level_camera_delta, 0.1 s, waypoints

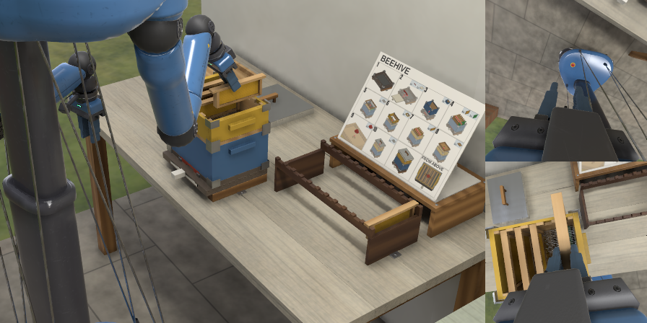R -20 1025 1992, 39 88 26, 56 0 -83, 19. L -427 1143 1895, 0 100 1, 76 1 -65, 32. Base. Camera 1381, 0 54 84, 100 -1 0

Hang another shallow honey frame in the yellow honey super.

R461510526501499500481 L500500500500500500500 B500500500
